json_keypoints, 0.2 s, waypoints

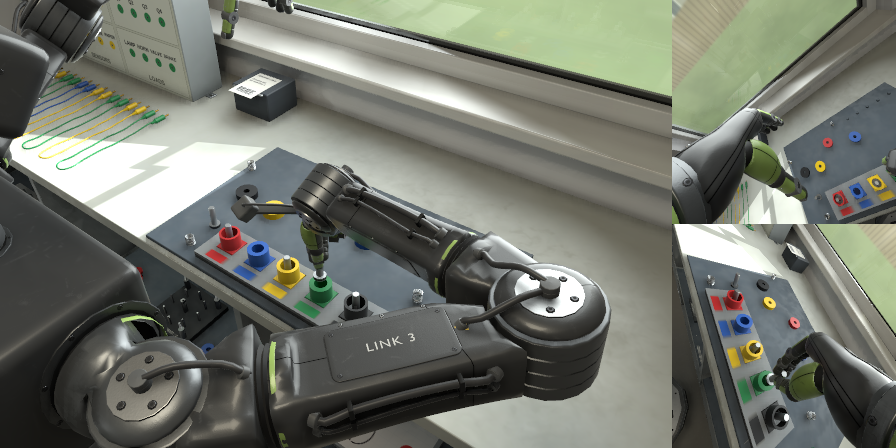R 406 -74 111, -1 0 -100, 76 64 -1, 1, tips 16 37 124, 24 52 125, 6 56 125, -10 42 56, -22 42 51. L 490 85 425, 0 0 -100, -100 0 0, 96, tips 15 12 123, 21 -106 124, 4 -106 125, -13 -107 122, -28 -104 102. Base. Camera -62 -485 709, 59 48 -65, 61 -79 -2
{"right": {"points": [407.3, -73.6, 231.0, 398.1, -80.9, 111.0, 414.4, -67.2, 110.9], "thumb": [15.6, 37.4, 123.8], "index": [23.8, 51.5, 124.9], "middle": [6.0, 56.0, 125.3], "ring": [-9.9, 42.2, 56.1], "little": [-21.8, 41.7, 51.3]}, "left": {"points": [490.5, 84.9, 545.3, 432.2, 85.1, 425.4, 548.2, 85.0, 425.1], "thumb": [15.0, 12.0, 123.1], "index": [21.1, -105.6, 124.2], "middle": [4.0, -106.2, 125.3], "ring": [-12.6, -106.9, 121.5], "little": [-28.1, -104.4, 102.2]}, "base": [0.0, 0.0, 0.000]}

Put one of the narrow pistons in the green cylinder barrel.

{"right": {"points": [406.6, -72.3, 225.6, 397.8, -79.6, 105.8, 413.1, -66.6, 105.5], "thumb": [14.6, 46.4, 120.8], "index": [22.3, 48.1, 123.6], "middle": [5.8, 49.2, 122.3], "ring": [-10.0, 42.4, 55.8], "little": [-21.2, 40.9, 52.0]}, "left": {"points": [490.4, 84.8, 545.3, 432.2, 85.0, 425.4, 548.2, 84.8, 425.2]}, "base": [0.1, -0.1, 0.000]}
